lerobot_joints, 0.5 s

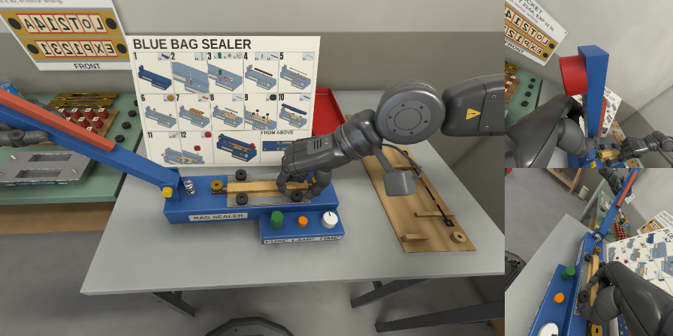R joints 146 48 -137 126 -53 31 154, 396 -114 88, 0 0 -100, 25 97 0, 18, tips 15 23 125, 16 69 126, 7 44 67, -10 42 58, -22 41 52. L joints 97 97 -83 117 164 -36 11, 432 269 243, -3 -99 -17, -100 3 0, 16, tips 15 -24 124, 15 -66 126, 6 -45 62, -10 -43 55, -22 -41 51. Torso joints 172. Base. Head -4 40. Camera 166 -5 447, 64 -5 -77, -7 -100 1
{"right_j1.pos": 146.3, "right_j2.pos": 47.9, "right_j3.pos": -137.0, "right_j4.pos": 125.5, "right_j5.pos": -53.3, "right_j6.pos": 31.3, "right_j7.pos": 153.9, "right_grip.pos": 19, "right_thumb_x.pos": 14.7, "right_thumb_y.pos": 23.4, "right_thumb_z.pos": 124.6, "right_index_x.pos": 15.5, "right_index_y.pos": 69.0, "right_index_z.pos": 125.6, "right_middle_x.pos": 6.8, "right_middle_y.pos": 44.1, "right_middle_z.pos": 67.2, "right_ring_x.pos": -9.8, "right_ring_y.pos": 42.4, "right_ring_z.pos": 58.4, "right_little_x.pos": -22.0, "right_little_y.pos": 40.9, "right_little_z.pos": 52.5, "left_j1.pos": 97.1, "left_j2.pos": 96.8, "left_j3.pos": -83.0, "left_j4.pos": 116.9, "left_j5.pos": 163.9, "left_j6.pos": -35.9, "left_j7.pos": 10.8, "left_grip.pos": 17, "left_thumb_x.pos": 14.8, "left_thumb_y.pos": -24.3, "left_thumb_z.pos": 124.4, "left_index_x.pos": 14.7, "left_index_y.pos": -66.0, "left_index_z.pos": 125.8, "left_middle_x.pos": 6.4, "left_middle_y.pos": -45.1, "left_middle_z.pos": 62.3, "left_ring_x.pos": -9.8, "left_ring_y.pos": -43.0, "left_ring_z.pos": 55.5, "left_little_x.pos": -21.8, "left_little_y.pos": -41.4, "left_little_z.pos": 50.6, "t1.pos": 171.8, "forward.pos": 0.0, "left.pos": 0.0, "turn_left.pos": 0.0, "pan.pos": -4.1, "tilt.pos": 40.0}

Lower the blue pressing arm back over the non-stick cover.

{"right_j1.pos": 130.6, "right_j2.pos": 47.7, "right_j3.pos": -120.5, "right_j4.pos": 113.7, "right_j5.pos": -41.1, "right_j6.pos": 53.7, "right_j7.pos": 118.5, "right_grip.pos": 18, "right_thumb_x.pos": 14.8, "right_thumb_y.pos": 23.4, "right_thumb_z.pos": 124.7, "right_index_x.pos": 15.5, "right_index_y.pos": 69.3, "right_index_z.pos": 125.6, "right_middle_x.pos": 6.6, "right_middle_y.pos": 43.0, "right_middle_z.pos": 73.7, "right_ring_x.pos": -9.8, "right_ring_y.pos": 41.5, "right_ring_z.pos": 64.1, "right_little_x.pos": -21.4, "right_little_y.pos": 39.0, "right_little_z.pos": 59.6, "left_j1.pos": 97.1, "left_j2.pos": 96.9, "left_j3.pos": -83.0, "left_j4.pos": 116.8, "left_j5.pos": 163.9, "left_j6.pos": -36.0, "left_j7.pos": 10.8, "left_grip.pos": 1, "left_thumb_x.pos": 17.1, "left_thumb_y.pos": -39.4, "left_thumb_z.pos": 121.0, "left_index_x.pos": 16.8, "left_index_y.pos": -50.8, "left_index_z.pos": 121.6, "left_middle_x.pos": 6.4, "left_middle_y.pos": -45.2, "left_middle_z.pos": 62.3, "left_ring_x.pos": -9.9, "left_ring_y.pos": -43.2, "left_ring_z.pos": 55.1, "left_little_x.pos": -21.4, "left_little_y.pos": -41.4, "left_little_z.pos": 50.6, "t1.pos": 171.8, "forward.pos": 0.1, "left.pos": -0.1, "turn_left.pos": 0.0, "pan.pos": -4.0, "tilt.pos": 40.0}
